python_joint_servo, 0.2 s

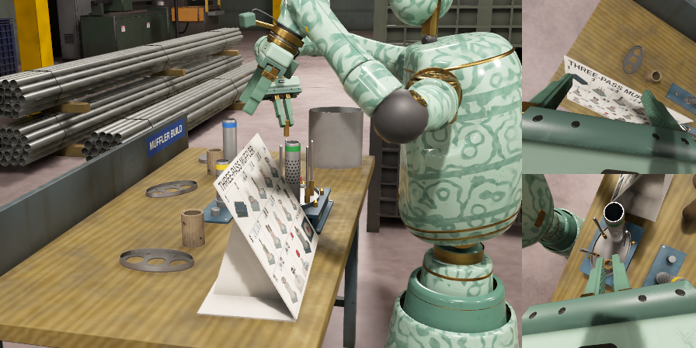R joints 116 29 -97 94 -77 89 -91, 463 -36 251, -29 41 -87, 82 58 0, 13. L joints 105 83 -51 118 -146 136 -4, 442 449 388, 50 16 -85, 30 -95 0, 110. Torso joints 249. Base. Camera 131 1660 602, 22 -94 -28, -97 -23 -1
right.servo_j([2.019, 0.508, -1.699, 1.645, -1.346, 1.556, -1.592])
right.gripper.move(0.013)
left.servo_j([1.829, 1.447, -0.898, 2.055, -2.555, 2.371, -0.067])
left.gripper.move(0.110)
torso.move(0.249)
base.move(0.000, 0.000, 0.000)

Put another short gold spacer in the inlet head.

right.servo_j([1.999, 0.513, -1.706, 1.656, -1.356, 1.533, -1.585])
right.gripper.move(0.009)
